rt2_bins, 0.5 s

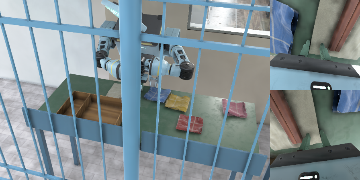R 539 88 13, -3 -3 -100, 2 100 -3, 34. L 407 92 13, 7 -4 -100, -2 -100 3, 34. Base. Camera 2002 532 1170, -79 -23 -58, -28 96 0

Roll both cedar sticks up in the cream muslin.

0 129 124 128 128 127 128 200 127 123 128 127 127 128 197 128 128 128
